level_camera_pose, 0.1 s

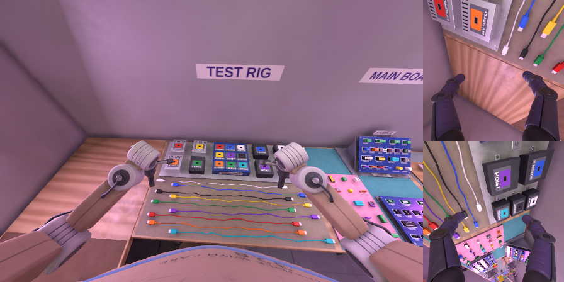R 304 548 313, 31 90 31, 23 -39 89, 109, tips 0 -63 146, 0 63 147. L -264 545 320, -29 90 33, 21 40 -89, 109, tips 0 63 146, 0 -62 147. Base. Head 0 48. Camera 1492, 0 75 67, 100 0 0
R576637328531590531523461589109t500500500i500500500 L434636330471590533521540411109t500500500i500500500 B500500500 E500500

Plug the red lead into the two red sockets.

R582643320537589526522465591095t500506500i500490500 L436640324471589535513540409094t500494500i500511500
